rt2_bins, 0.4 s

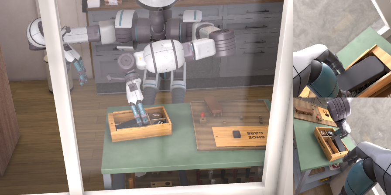R 661 -330 206, 0 0 -100, 58 82 0, 119, tips 21 -14 152, 30 130 154, 6 130 155. L 800 0 78, 2 25 -97, -94 -31 -10, 51, tips 22 -22 153, 30 -93 155, 5 -93 154. Camera 2318 293 1002, -87 -15 -47, -15 99 -4

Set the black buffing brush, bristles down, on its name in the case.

0 128 128 128 128 128 128 0 128 128 128 128 128 128 128 128 128 128 128 128 128 128 128 142 126 150 132 128 113 131 128 120 130
